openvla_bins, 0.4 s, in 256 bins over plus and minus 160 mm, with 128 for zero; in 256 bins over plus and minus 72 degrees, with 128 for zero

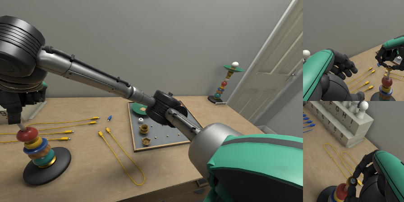R -340 40 273, -35 86 36, -65 -51 57, 8, tips 18 30 107, 18 62 108, 6 45 62, -10 43 56, -22 42 51. L -476 -4 148, 45 60 66, -5 75 -66, 39, tips 15 -20 124, 21 -74 125, 4 -74 125, -12 -75 122, -27 -77 109. Base. Head -41 24. Camera 475, 15 -82 -55

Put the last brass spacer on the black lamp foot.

124 153 145 128 128 128 0 128 128 128 128 128 128 128 128 128 128 128 128 128 128 128 128 128 128 128 128 128 104 128 128 128 128 128 128 128 128 128 128 128 128 128 128 128 128 128 128 128 128
